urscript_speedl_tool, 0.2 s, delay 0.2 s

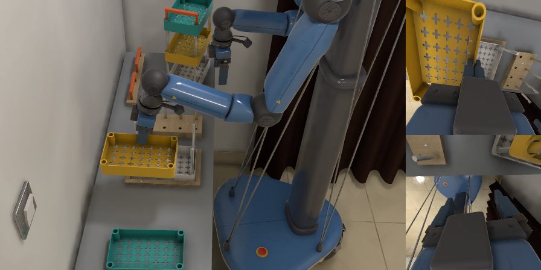R 95 1103 1454, 0 100 0, -14 0 99, 94. L -152 1072 1077, -21 98 0, 5 1 100, 6. Base. Camera 1264, 2 70 72, 100 -3 0

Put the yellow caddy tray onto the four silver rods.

speedl(in_tool([0.000, 0.000, 0.000, 0.00, 0.00, 0.00]), a=5) # right
rq_move(0) # right
speedl(in_tool([-0.082, 0.205, -0.034, 0.00, 0.00, 0.00]), a=5) # left
rq_move(255) # left
set_base([0.000, 0.000, 0.00])
